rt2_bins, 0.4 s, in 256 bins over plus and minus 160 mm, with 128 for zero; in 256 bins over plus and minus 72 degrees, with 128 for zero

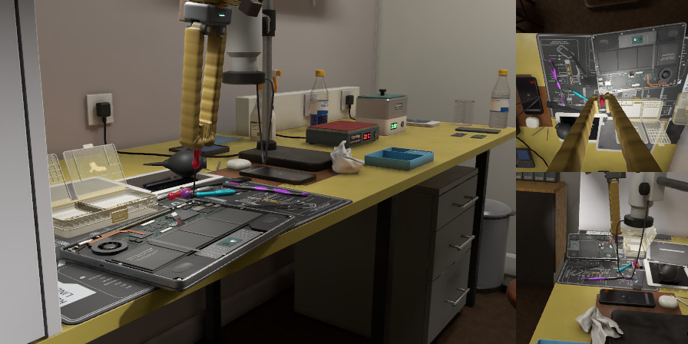R 867 -160 136, 14 -2 -99, -3 100 -2, 12. Camera 305 569 274, 51 -84 -22, -86 -52 0

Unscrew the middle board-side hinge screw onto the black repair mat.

0 128 128 118 128 128 131 255
